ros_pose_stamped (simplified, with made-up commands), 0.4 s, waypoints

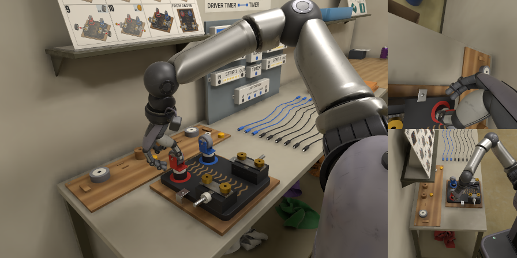R 437 -184 114, -35 -38 -86, 83 31 -47, 31, tips 13 18 105, 20 61 105, 5 61 105, -8 34 55. Base. Camera 154 268 426, 40 -82 -40, -91 -42 -5
pose: {position: {x: 0.4369, y: -0.1841, z: 0.1142}, orientation: {x: -0.526, y: -0.807, z: 0.263, w: 0.044}}
gripper: {position: 0.0307}
thumb: {thumb_x: 0.0128, thumb_y: 0.0177, thumb_z: 0.1048}
index: {index_x: 0.0200, index_y: 0.0607, index_z: 0.1053}
middle: {middle_x: 0.0053, middle_y: 0.0614, middle_z: 0.1051}
ring: {ring_x: -0.0081, ring_y: 0.0342, ring_z: 0.0550}
base: {forward: 0.0000, left: 0.0000, turn_left: 0.000}

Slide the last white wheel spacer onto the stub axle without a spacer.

pose: {position: {x: 0.4690, y: -0.2760, z: 0.1314}, orientation: {x: -0.702, y: -0.711, z: 0.046, w: 0.008}}
thumb: {thumb_x: 0.0130, thumb_y: 0.0178, thumb_z: 0.1048}
ring: {ring_x: -0.0081, ring_y: 0.0339, ring_z: 0.0548}
base: {forward: 0.0001, left: 0.0000, turn_left: 0.000}
